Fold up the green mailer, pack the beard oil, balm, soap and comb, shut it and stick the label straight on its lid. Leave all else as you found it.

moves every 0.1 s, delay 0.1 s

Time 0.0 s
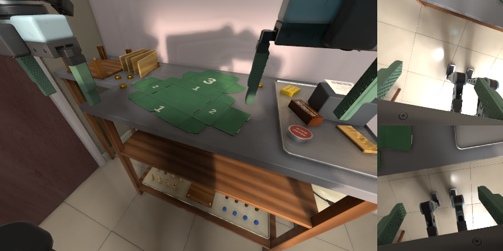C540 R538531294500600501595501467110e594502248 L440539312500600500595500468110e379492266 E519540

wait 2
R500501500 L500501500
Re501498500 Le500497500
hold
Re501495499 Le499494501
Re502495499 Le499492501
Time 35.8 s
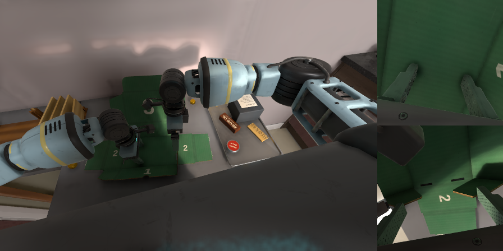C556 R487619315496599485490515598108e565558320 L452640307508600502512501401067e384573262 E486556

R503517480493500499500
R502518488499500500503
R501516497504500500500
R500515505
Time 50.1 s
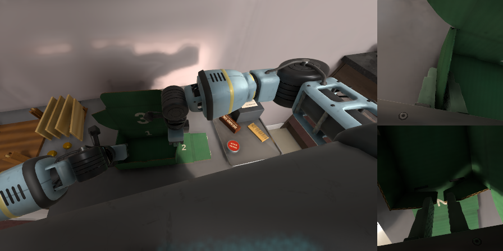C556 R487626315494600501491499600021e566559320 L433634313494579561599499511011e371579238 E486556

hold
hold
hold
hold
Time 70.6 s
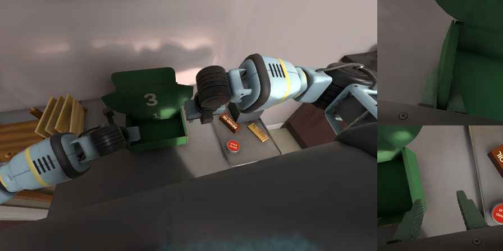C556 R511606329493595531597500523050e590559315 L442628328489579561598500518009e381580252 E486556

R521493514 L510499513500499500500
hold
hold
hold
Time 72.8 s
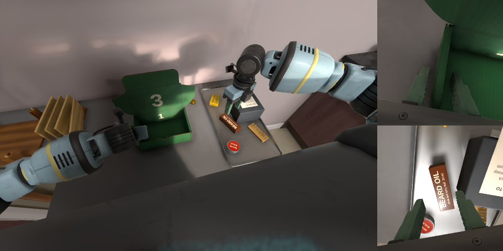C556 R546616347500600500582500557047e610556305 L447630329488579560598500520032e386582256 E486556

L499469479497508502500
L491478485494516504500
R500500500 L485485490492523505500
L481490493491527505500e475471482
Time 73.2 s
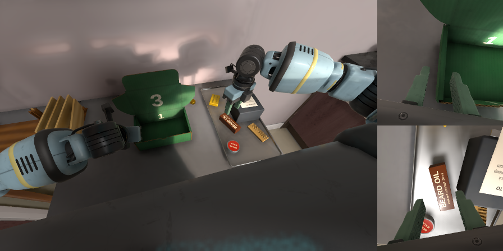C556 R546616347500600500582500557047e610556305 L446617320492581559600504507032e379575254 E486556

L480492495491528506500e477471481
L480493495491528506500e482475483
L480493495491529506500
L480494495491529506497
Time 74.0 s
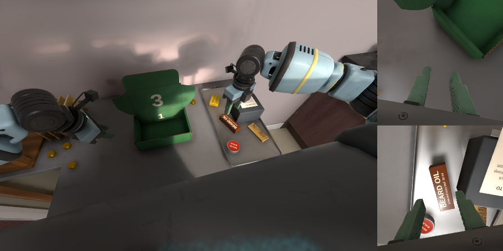C556 R546616347500600500582500557047e610556305 L427610315515595528563513424029e366556242 E486556

L480494495491529507500
L481494495491528506500e502490506
L489497497494517504500e502492506
hold
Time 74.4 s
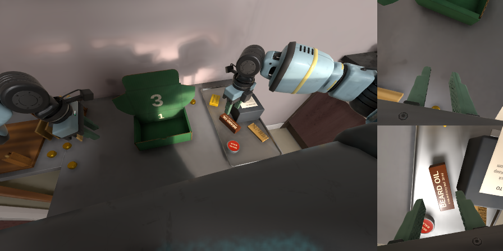C556 R546616347500600500582500557047e610556305 L419607313513599510527506404029e366552244 E486556

L500501500500501500500
hold
hold
hold
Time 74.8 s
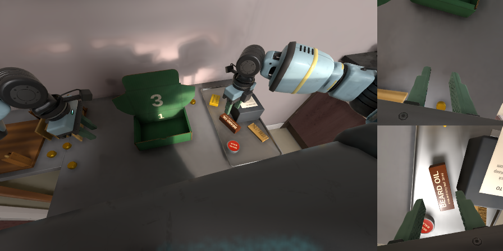C556 R546616347500600500582500557047e610556305 L419607313513599509524505403029e366552244 E486556

hold
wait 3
R498514503
R496528506
R496534506
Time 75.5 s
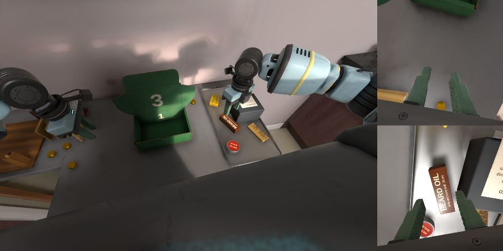C556 R545622348500600500582500557047e608559306 L419608313513599509524506403029e366552244 E486556

R497532505
R498529503
R499525501
R500520500
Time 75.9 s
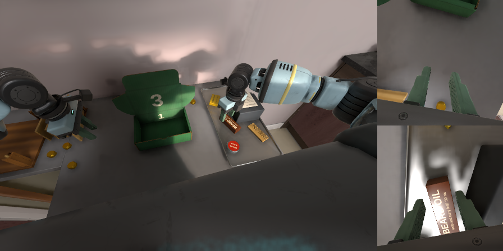C556 R544633350500600500582500557047e606563306 L419607313513599509524506403029e366552244 E486556

R500513500500500500492
R500506500
R500501500500500500493
R500500500
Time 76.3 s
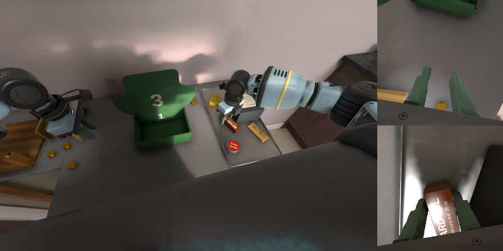C556 R544638350500600500582500557034e604566306 L419607313513599509524506403029e366552244 E486556

R500498500500500500497
R500488500e503491501
R500474500
R500459500
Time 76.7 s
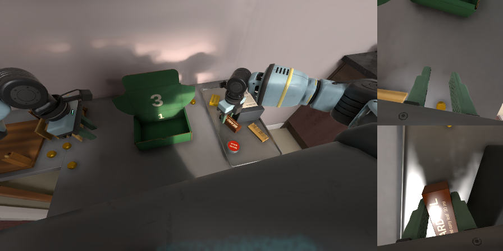C556 R544634350500600500582500557033e605565306 L419607313513599509524505403029e366552244 E486556

R497451500
R484456497500503500500
R469469492500506500500
R453486489501508500500e471497516
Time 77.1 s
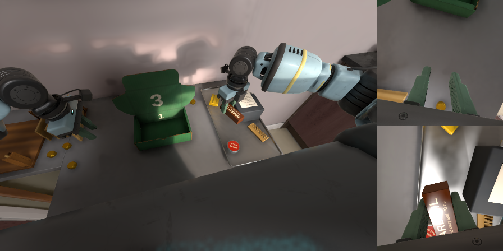C556 R537615348500600500585500553033e603557309 L419607313513599509524506403029e366552244 E486556

R444498487501510500500e461502518
R441503486501510500500e456506517
R440504486501510500500e453507515
R441504486501510501500e451506512
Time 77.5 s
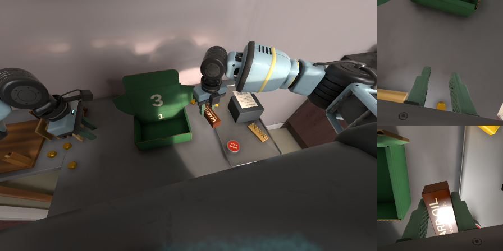C556 R515615343500600502591499542033e590559315 L419608313513599509524505403029e366552244 E486556

R441503486501511501500e450505508
R441503486501511501500e447505505
R445503487500509501500e449505502
R467502492500505500500
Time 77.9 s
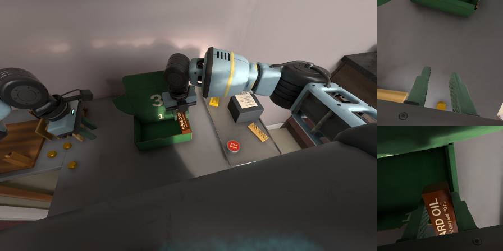C556 R486617337499600503597500525033e562562319 L419608313513599509524505403029e366552244 E486556

R489500498501502500500 L500499500
hold
hold
hold
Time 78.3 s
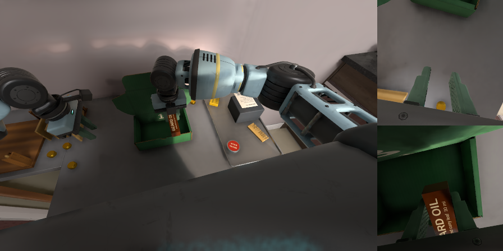C556 R483617336500600504597499523033e558562319 L418607313513599509524506403029e366552244 E486556

hold
R497507512
R495515522
R496526518
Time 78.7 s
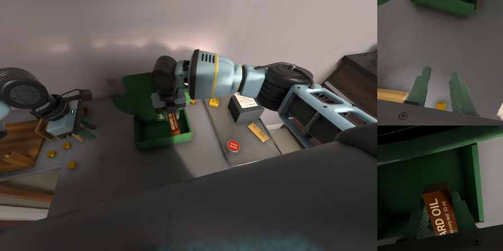C556 R482619340499600504597500523033e558562319 L419607313513599509524506403029e366552244 E486556

R498533508
R499535502
R500532500
R500524500e498509497
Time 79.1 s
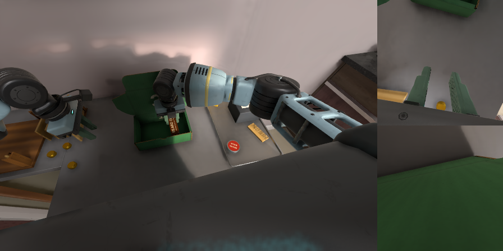C556 R482633343500600504597499523033e554568317 L419607313513599509524506403029e366552244 E486556

R500516500e499504498
R500507500
hold
hold
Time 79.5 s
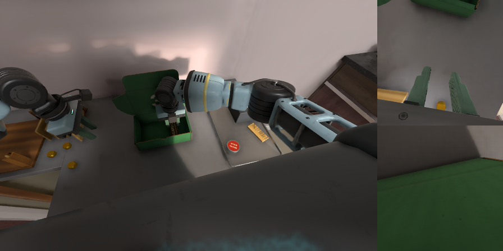C556 R482639343500600504597500524033e553571316 L419607313513599509524506403029e366552244 E486556

R500502500500500500513
hold
R500500500
hold
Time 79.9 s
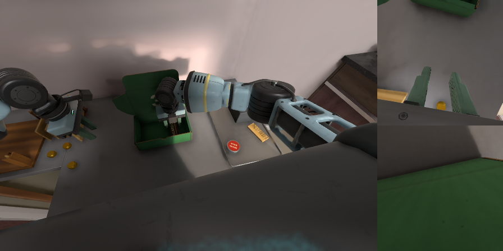C556 R482639343500600504597500524046e553571315 L419608313513599509524505403029e366552244 E486556

R500491500
R500478500
R500464500
R500454500
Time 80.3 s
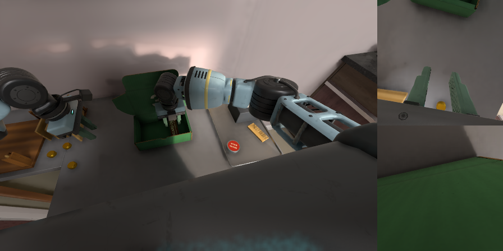C556 R482633343500600504597500524046e554569316 L419607313513599509524506403029e366552244 E486556

R510455500499501500500e513477507
R526464501499503500500
R541478502499504500500
R552490503499505500500
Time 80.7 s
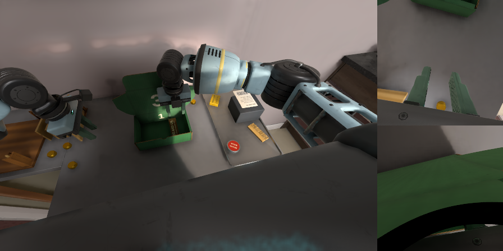C556 R489615343499600503598500521046e561561319 L419608313513599509524506403029e366552244 E486556

R557496503499505500500
R558498502498506499500e552496491
R557498503498506499500e549493488
R558498504499506499500
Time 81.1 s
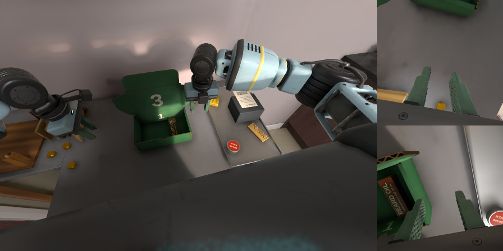C556 R514613344500600502599500512046e583559317 L419607313513599509524506403029e366552244 E486556

R553499513499508500505
R543502528498512500500
R527503543499515500506
R508505553500516499500
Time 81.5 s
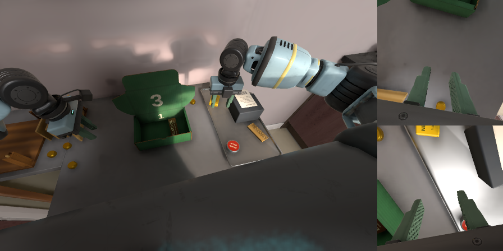C556 R536613356499600500600501494057e598558311 L418608313513599509524506403029e366552244 E486556

R495506554500516499507e463498516
R492505551500515500500
R493504545501513500500
R495502527
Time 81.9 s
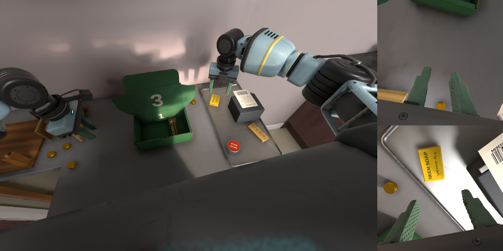C556 R535615375500600499597500474064e587558316 L419607313513599509524505403029e366552244 E486556

R497501509501502499500
hold
hold
hold
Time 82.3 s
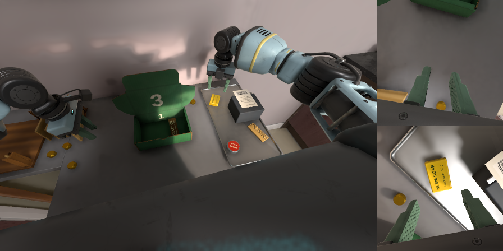C556 R534616379500600500595499470064e579557318 L419607313513599509524506403029e366552244 E486556

hold
R499500501
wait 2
R499500500
hold
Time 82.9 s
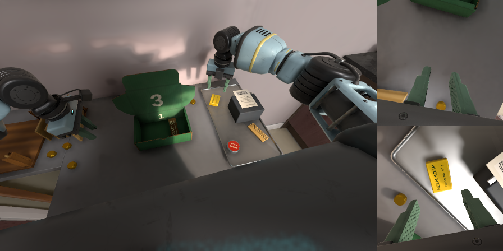C556 R534616380500600500596499470064e579557318 L419607313513599509524506403029e366552244 E486556

hold
R503513507500501500500
R506526515
R507533516500501500500
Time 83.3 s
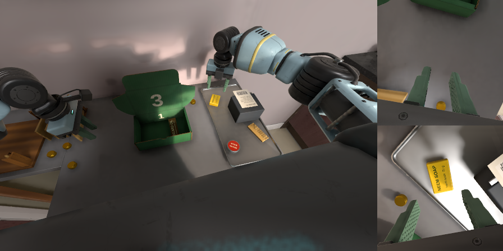C556 R534618381500600500595500470064e577558318 L419607313513599509524506403029e366552244 E486556

R505531514
R503530508
R501527504
R501522501
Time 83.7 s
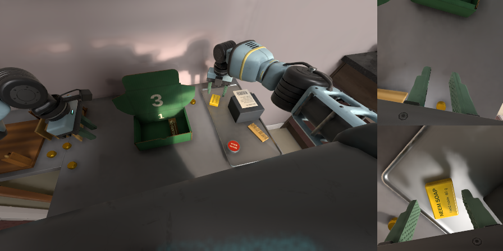C556 R536631387500600499595500469064e568564318 L419607313513599509524506403029e366552244 E486556

R500514500501500500489
R500507500
hold
hold
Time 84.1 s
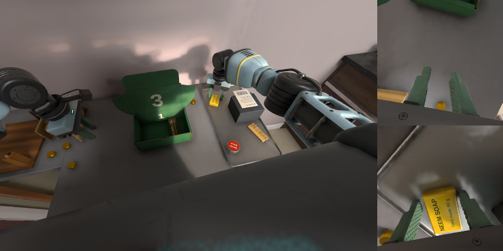C556 R536638387500600500595500469053e565567317 L419607313513599509524506403029e366552244 E486556

R500500500500500500490
hold
R500498500
R500487500
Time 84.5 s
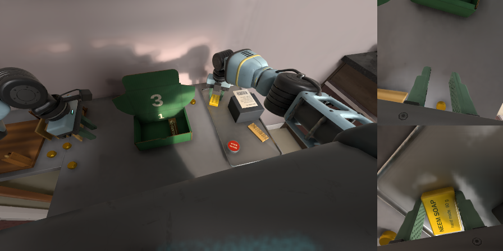C556 R536638387500600500595500469046e565567317 L419607313513599509524506403029e366552244 E486556

R500473500500500500496
R500459500e514478504
R500452498e516475504
R500456487499496500500e528479499
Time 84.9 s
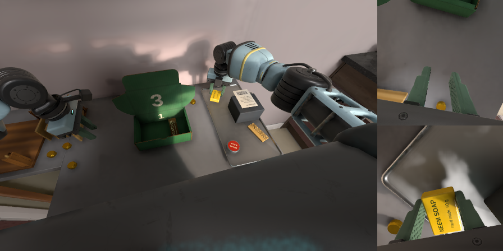C556 R536628387500600501595500469045e570562318 L419607313513599509524505403029e366552244 E486556

R502469472499492500500e538489496
R503480462499490500500
R503491455499488500500
R502499449499486500500
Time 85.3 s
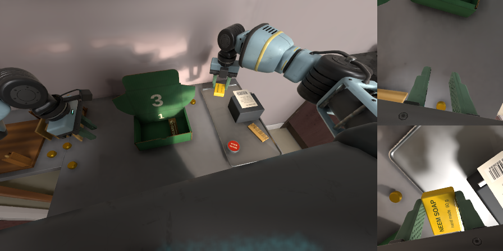C556 R537613377500600501598500479045e585556317 L419607313513599509524506403029e366552244 E486556

R499499444499483501500
R491499443499483501500e525500489
R475501450500486500500
R459503461500490500500
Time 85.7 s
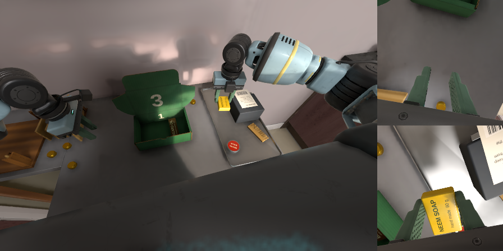C556 R536612353500600501600500502045e600557311 L419607313513599509524505403029e366552244 E486556

R447504475500493500500
R441504485500496500500
R440504489500497500500e449503514
R440504490501497501500e448501511
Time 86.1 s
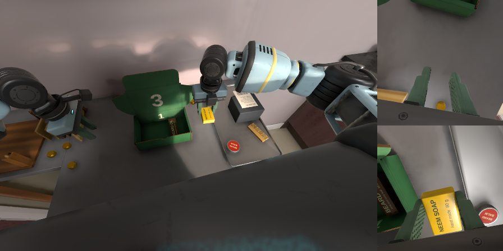C556 R514613341500600501599499513045e587560315 L419607313513599509524505403029e366552244 E486556

R440503490501497501500
R440504490501497500500
R439503490501497501500
R440503490501497501500
